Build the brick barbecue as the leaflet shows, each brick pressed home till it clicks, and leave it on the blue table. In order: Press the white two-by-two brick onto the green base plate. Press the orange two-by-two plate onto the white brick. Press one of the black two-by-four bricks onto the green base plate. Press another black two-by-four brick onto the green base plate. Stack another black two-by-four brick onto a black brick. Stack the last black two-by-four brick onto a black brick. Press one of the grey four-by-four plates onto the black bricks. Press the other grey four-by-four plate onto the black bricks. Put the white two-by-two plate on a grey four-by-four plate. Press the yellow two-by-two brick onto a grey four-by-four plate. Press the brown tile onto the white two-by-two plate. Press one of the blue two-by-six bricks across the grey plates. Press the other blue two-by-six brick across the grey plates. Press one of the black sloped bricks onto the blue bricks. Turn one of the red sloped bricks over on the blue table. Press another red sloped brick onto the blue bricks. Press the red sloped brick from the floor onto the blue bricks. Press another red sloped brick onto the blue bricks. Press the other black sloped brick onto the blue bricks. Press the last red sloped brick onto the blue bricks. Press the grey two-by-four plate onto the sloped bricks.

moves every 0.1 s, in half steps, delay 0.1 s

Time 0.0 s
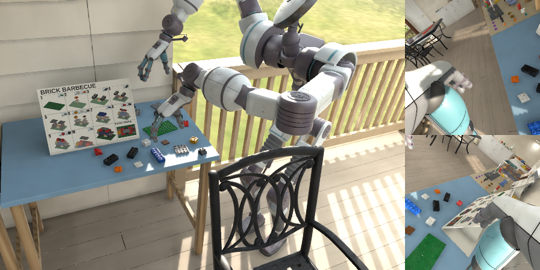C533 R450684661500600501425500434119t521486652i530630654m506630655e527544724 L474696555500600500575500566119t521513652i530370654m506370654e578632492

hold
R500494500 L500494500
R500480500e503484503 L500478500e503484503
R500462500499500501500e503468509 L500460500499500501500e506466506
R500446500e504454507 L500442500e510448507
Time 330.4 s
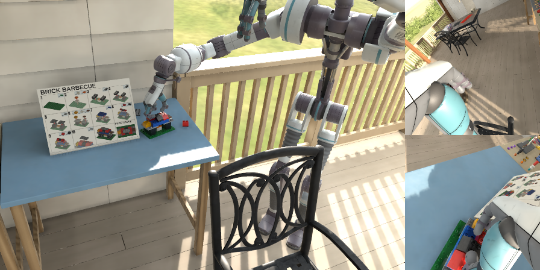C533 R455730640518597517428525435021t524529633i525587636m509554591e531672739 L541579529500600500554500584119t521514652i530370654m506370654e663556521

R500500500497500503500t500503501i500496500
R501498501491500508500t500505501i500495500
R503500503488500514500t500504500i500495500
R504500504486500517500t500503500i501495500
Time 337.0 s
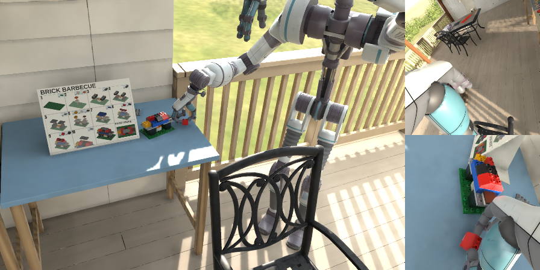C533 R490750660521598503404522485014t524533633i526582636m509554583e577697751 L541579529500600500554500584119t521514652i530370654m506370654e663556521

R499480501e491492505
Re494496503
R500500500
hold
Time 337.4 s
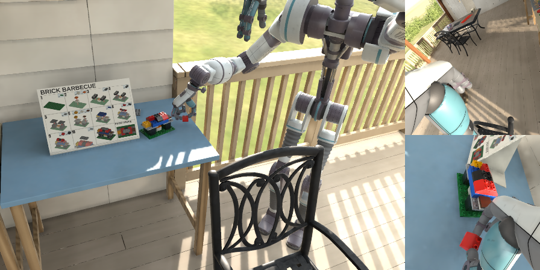C533 R490745660521598503404522485014t524533633i526582635m509555581e576696752 L541579529500600500554500584119t521514652i530370654m506370654e664556521

hold
hold
R501500499
hold
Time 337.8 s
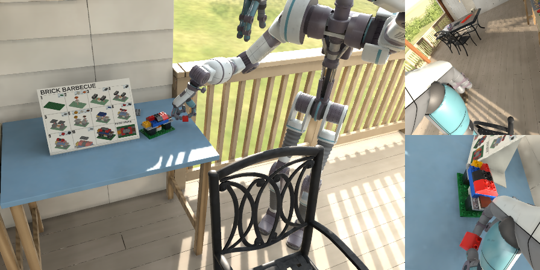C533 R490745660521598503404522485014t524533633i526582635m509555581e576696752 L541579529500600500554500584119t521514652i530370654m506370654e663556521

hold
hold
R500470500
R496438499500498500500
R483414488503492500500
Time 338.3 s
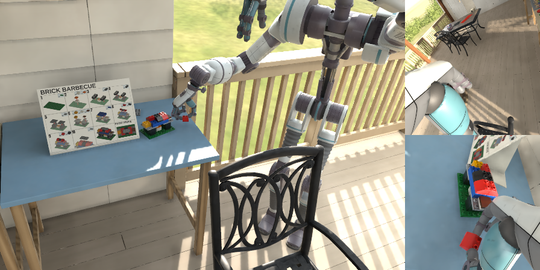C533 R490744660522598503404522485014t524533633i526582635m509555581e576696752 L541579529500600500554500584119t521514652i530370654m506370654e663556521

R466414477506482497500
R441428465510466496500
R422446456510452496500
R412464449503448500500
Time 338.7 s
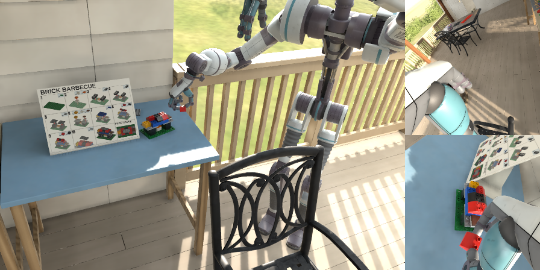C533 R484727656521597509406523474014t524533633i526582635m509555581e561689751 L541579529500600500554500584119t521514652i530370654m506370654e663556521

R409476446494452503500
R411492445491462503500
R413504442491472503500
R416518439496478501500
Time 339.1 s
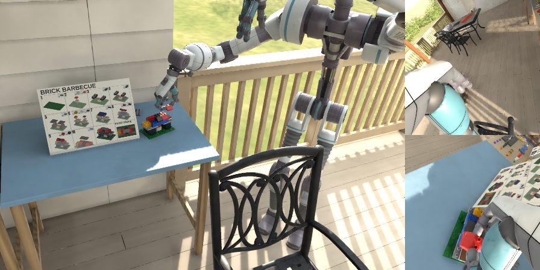C533 R465722645517597516420523445014t524533633i526582635m509555581e541680744 L541579529500600500554500584119t521514652i530370654m506370654e663556521

R420528443499480501500
R444536459499486501500
R471538478499494501500
R493528493
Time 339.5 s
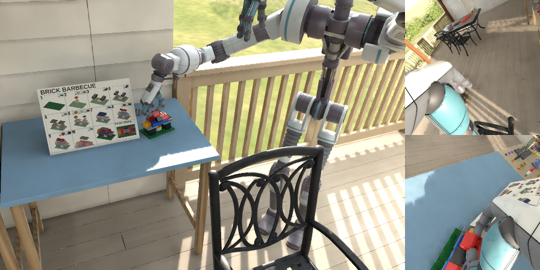C533 R450727635515597517429523434014t524533633i526582635m509555581e530676732 L541579529500600500554500584119t521514652i530370654m506370654e664556521

R499510499
hold
hold
hold
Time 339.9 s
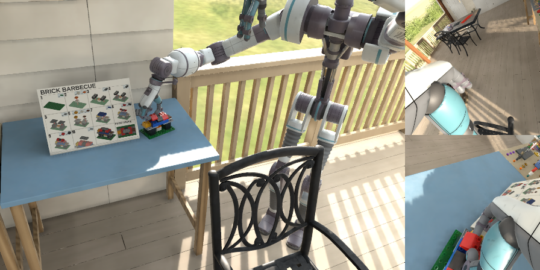C533 R449730634515597517429522433014t524533633i526582635m509555581e530678731 L541579529500600500554500584119t521514652i530370654m506370654e663556521

hold
hold
R500500500
hold
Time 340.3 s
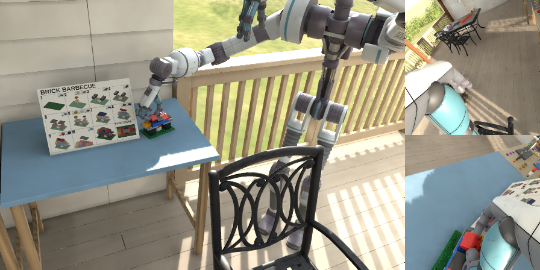C533 R449730634515598517429522433014t524533633i526582635m509555581e530678731 L541579529500600500554500584119t521514652i530370654m506370654e663556521

hold
hold
R500508503499498501500
R500514508
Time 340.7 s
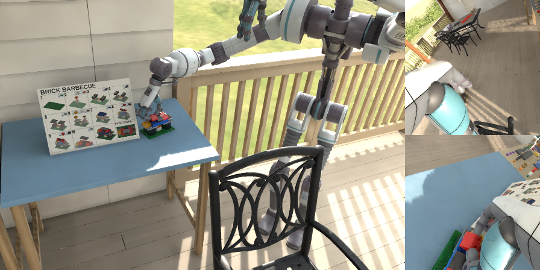C533 R449730634514598517429522433014t524533633i526582635m509555581e530678731 L541579529500600500554500584119t521514652i530370654m506370654e663556521

R501516510500498503500
R501510507
R501508504
R500506503
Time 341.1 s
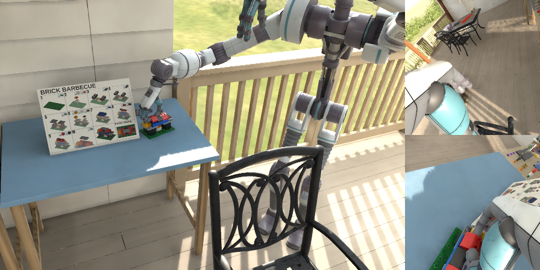C533 R449733635513598516429521432014t524533633i526582635m509555581e531679732 L541579529500600500554500584119t521514652i530370654m506370654e663556521

R500504500
R500504500
hold
hold
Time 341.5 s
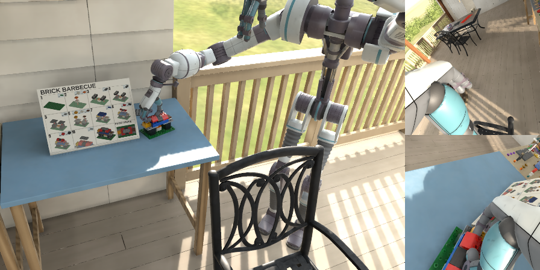C533 R449733635513598517429521432014t524534633i526582636m509555581e532679732 L541579529500600500554500584119t521514652i530370654m506370654e663556521

R501502501499502499500
R501500501496502499500
hold
R501502501t500500501i500495498
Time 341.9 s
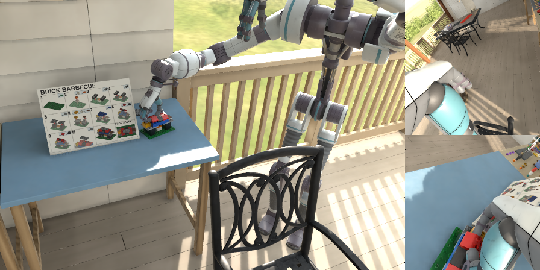C533 R449733635514598515429520433014t524534633i526582636m509555581e532679733 L541579529500600500554500584119t521514652i530370654m506370654e663556521

hold
hold
R500504500
hold
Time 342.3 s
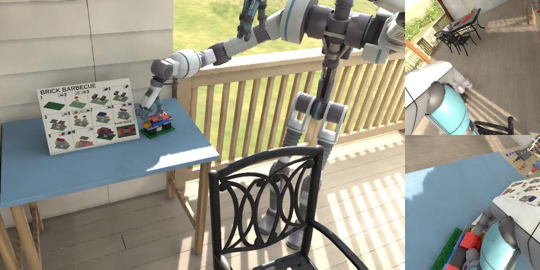C533 R449733635514598515429520433014t524533633i526582635m509555581e532679733 L541579529500600500554500584119t521514652i530370654m506370654e663556521

Ri501497499
Ri500499500
Rt500499500i500501500
hold
Ri500501500
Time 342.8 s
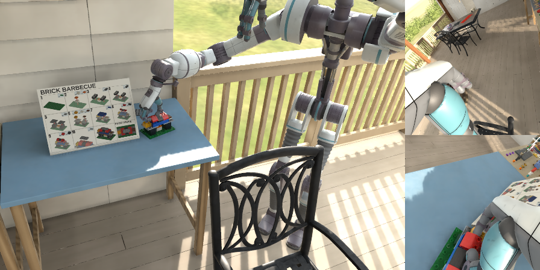C533 R449733635514598515429520433015t524533633i526582636m509555581e532679733 L541579529500600500554500584119t521514652i530370654m506370654e663556521

Rt500498501i500501500
Rt500496501i500503500
Rt500494501i499504499
Ri499502500
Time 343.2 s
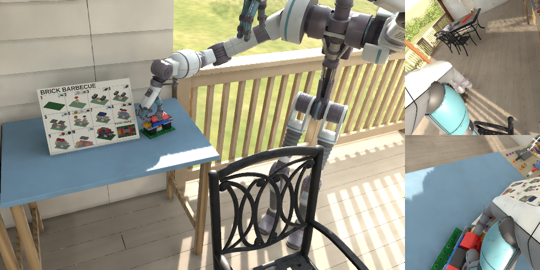C533 R449733635514598515429520433017t524532633i526584636m509555581e532679733 L541579529500600500554500584119t521514652i530370654m506370654e663556521

Rt500496501i500501500
R500500500
R500494500
R500486500
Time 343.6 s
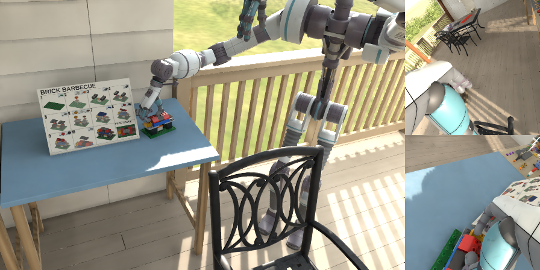C533 R449733635514598515429520433023t524527633i525587636m509555581e532679733 L541579529500600500554500584119t521514652i530370654m506370654e663556521

R500482500t500501500m500500502
R500482500t500503500m500499506
Rm500499508
R500496500m500500507
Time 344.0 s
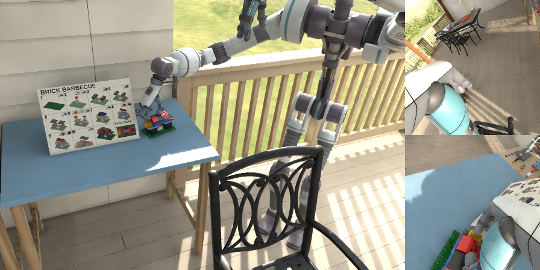C533 R449731635514598515429520433023t524528634i525587636m509555584e532678733 L541579529500600500554500584119t521514652i530370654m506370654e663556521

Rm500500505
Rt500500499m500500503
Rm500500502
hold
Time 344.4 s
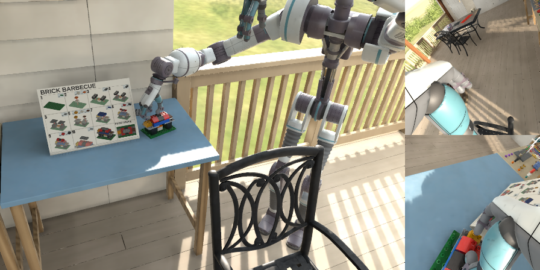C533 R449730635514598515429520433021t524529633i525587636m509554592e532678733 L541579529500600500554500584119t521514652i530370654m506370654e663556521

R500498500
R501498501
hold
hold
hold
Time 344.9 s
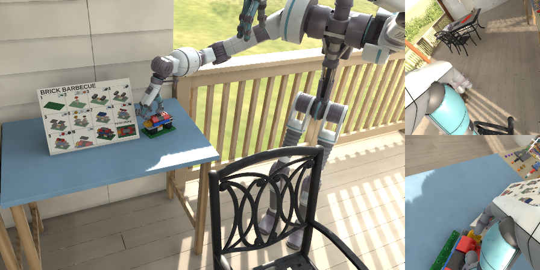C533 R450730636514598515429520433021t524529633i525587636m509554593e532678734 L541579529500600500554500584119t521514652i530370654m506370654e663556521

R490500490497502503500t500501500i500498499
R483500480493502507500t500505500i501495499
R478500474490504510500
R479500473490504510500i500496500
R479502476490504510500t500502500i500496500
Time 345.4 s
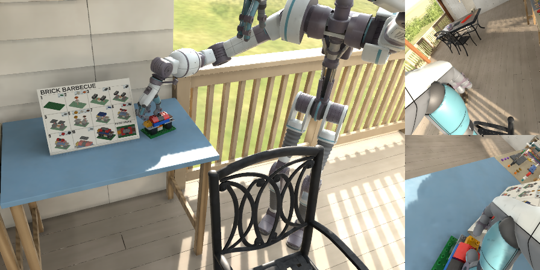C533 R447730632510599510427514433015t524533633i526583635m509554593e532680732 L541579529500600500554500584119t521514652i530370654m506370654e663556521

R479502476490502510500i500496501
R479504476490504510500t500502500i501496500
R481506477490504510500t500503500i501495500
R485520490t500504500i501495500
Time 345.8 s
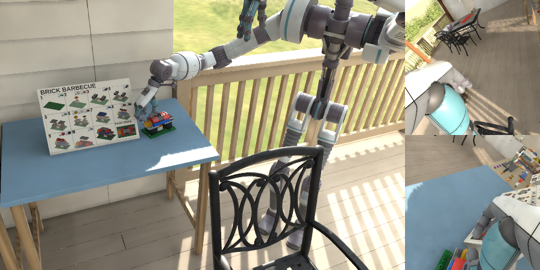C533 R442730627504600504425505434010t524535633i526578635m509554593e533683728 L541579529500600500554500584119t521514652i530370654m506370654e663556521

R487530504499500504500t500504500i500496500
R496526513i500495500
R504518513t499503500i500495500
R510514513t499503500i500495500
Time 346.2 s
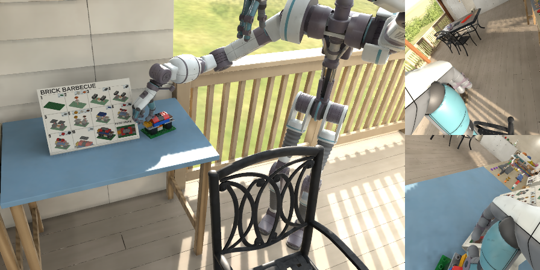C533 R439734626501600501424502435002t525540633i527572635m509554593e534685727 L541579529500600500554500584119t521514652i530370654m506370654e664556521

R512512513t499503501i500495500
R511512512t499503501i500496500
R507512507t499503501
R504512504t499503501i500499500
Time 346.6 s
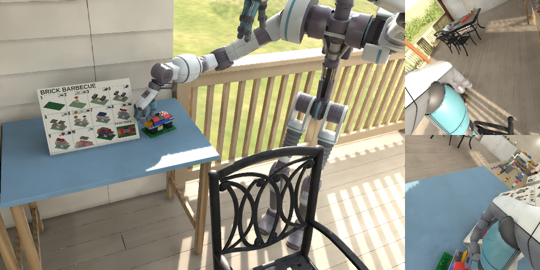C533 R441734628501600502424502435000t525547632i528566635m509554593e535685729 L541579529500600500554500584119t521514652i530370654m506370654e663556521

Rt499503501
R496506499t499500500i500499499
R490500493t500501499i501497498m500500498
R495486491m500500496
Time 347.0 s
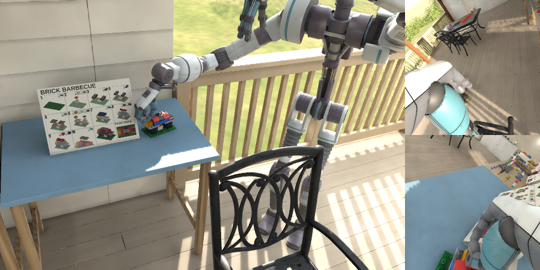C533 R442734628501600502424502435000t525549633i528566636m509554593e536685729 L541579529500600500554500584119t521514652i530370654m506370654e663556521

R507472499
R528472515m500500496
R546486528m500500497
R553498535i500498499
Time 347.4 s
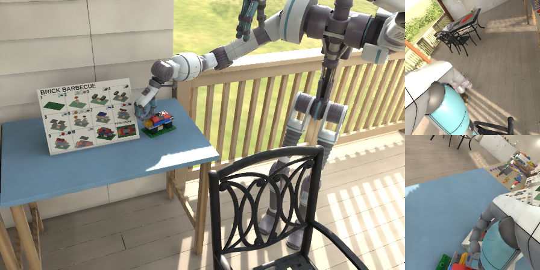C533 R443730628501600501424501435000t524549633i528565635m509554588e536684731 L541579529500600500554500584119t521514652i530370654m506370654e663556521

R546502531m500500499
R527502519m500500499
R510502507
hold
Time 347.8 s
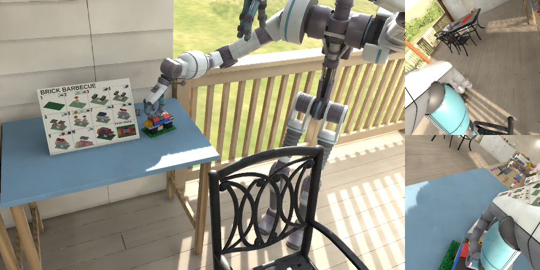C533 R452730634500600501424501435000t524548633i528565635m509554586e543685739 L541579529500600500554500584119t521514652i530370654m506370654e664556521

hold
R494502511496500504500
R491504520493500507500
R494510520494500506500
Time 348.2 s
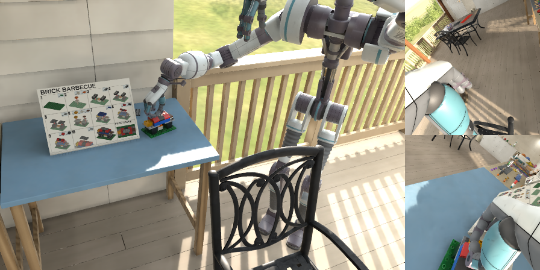C533 R451730634500600500424500435000t524549633i528565635m509554586e543685739 L541579529500600500554500584119t521514652i530370654m506370654e664556521

R498514507
R501520499
R501522496
R503522497t500503499i500496498
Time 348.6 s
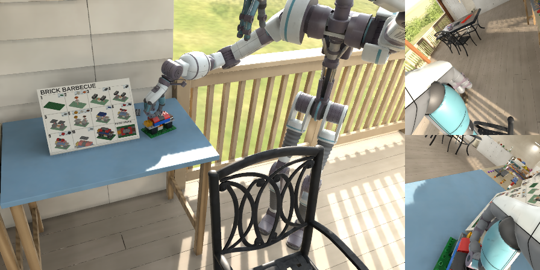C533 R450732637497600497424496435000t524549632i528565635m509554586e546687741 L541579529500600500554500584119t521514652i530370654m506370654e664556521

R503522497t501508497i502492495
R503520497t502513494i503488493m500500497
R501516499i502487493m500500496
R499502501
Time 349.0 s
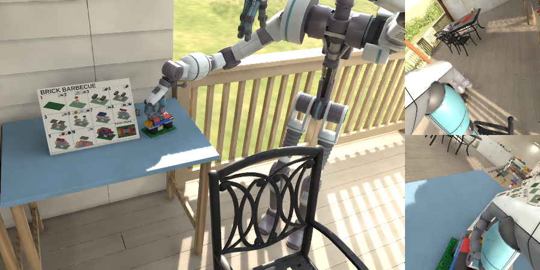C533 R451733636497600497424496435000t524550630i528564634m509554585e547687740 L542579529500600500554500584119t521514652i530370654m506370654e663556521

R496484504m500501497
R488466511i501488493m500501497
R483452517
R490466513
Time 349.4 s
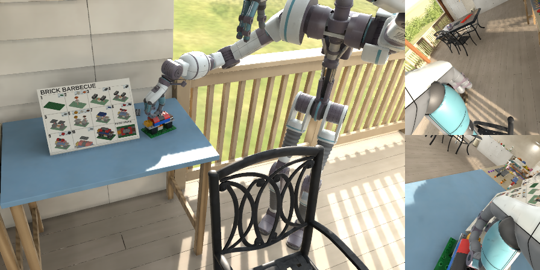C533 R450730637497600498424496435000t524550631i530563634m509555580e546686741 L541579529500600500554500584119t521514652i530370654m506370654e663556521

hold
R501500501
hold
R499498504500502500500t502509495i501491494m500501498
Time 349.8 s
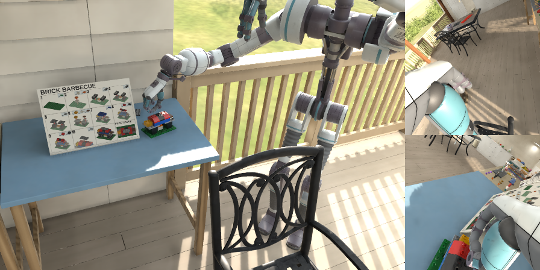C533 R449726639497600497424496435000t524550631i529563634m509555579e545684742 L541579529500600500554500584119t521514652i530370654m506370654e664556521

R494490525501510499500t501500499i500500497m500500502
R491482551501516499500t500488501i498516501m500498508
R483488575500520497500t499474502i497528502m500499509
R477502586497518494500t500476503i497522502m500500508
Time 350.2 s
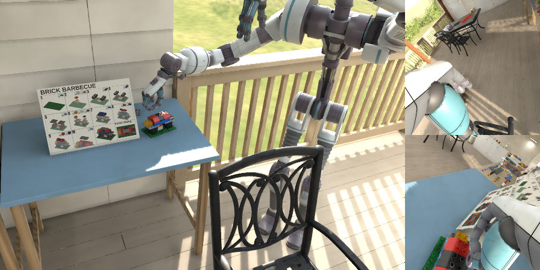C533 R447724643497600498421497439000t524547631i528568634m509555582e546684744 L541579529500600500554500584119t521514652i530370654m506370654e664556521

R471514589493510490500i498515500m500500507
R467518587492506491500t501495499
R460524586490510496500t500498499i499503499
R455532585491520503500
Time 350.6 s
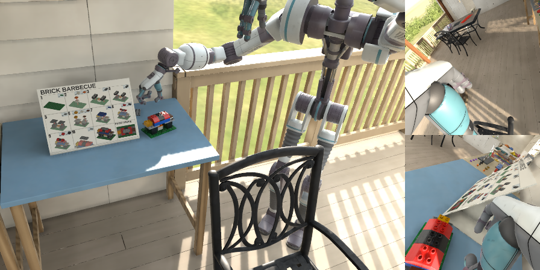C533 R442725661503600494416499447029t524524634i525593635m509554592e551683749 L541579529500600500554500584119t521514652i530370654m506370654e664556521

R449542577496534507500i500499500
R445550567500546508500t500501500
R440558553500548503500i500499500
R440564544500546497500
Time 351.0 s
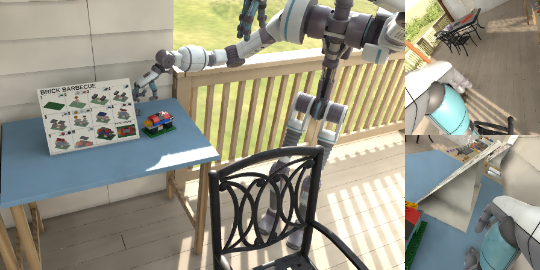C533 R432733677498599489406495466030t524523633i525593635m509554592e556688748 L541579529500600500554500584119t521514652i530370654m506370654e664556521

R451562530500534494500
R469552519500522497500
R484532510500512500500
hold
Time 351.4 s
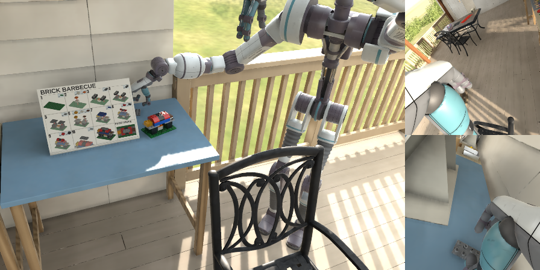C533 R422746684499599488400498491028t524524633i525593635m509554592e554694738 L541579529500600500554500584119t521514652i530370654m506370654e663556521

hold
hold
R500514500
R499528499
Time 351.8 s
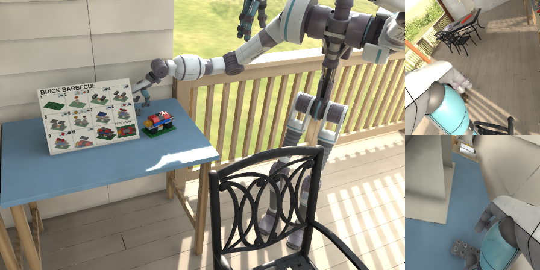C533 R422746684498599488400497492028t524524633i525593635m509554592e554694738 L541579529500600500554500584119t521514652i530370654m506370654e664556521

R501536499
R501532499
R503526500
R500520500
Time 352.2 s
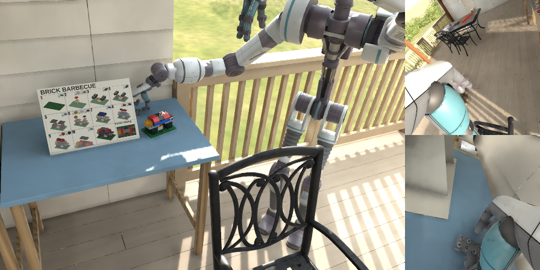C533 R422753684498599489400497492028t524524633i525593635m509554592e555696737 L541579529500600500554500584119t521514652i530370654m506370654e663556521

R500510500503498500500
hold
R500500500500500500500
R500500500
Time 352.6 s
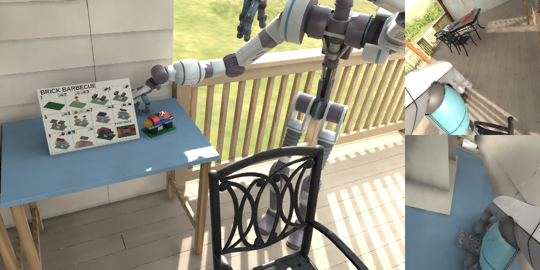C533 R422755684498599490400497491028t524524633i525593635m509554592e555696736 L541579529500600500554500584119t521514652i530370654m506370654e663556521

Rt500501500i500498500
Rt500505500i500495500
Rt500508500i501492500
Rt500510500i501490500
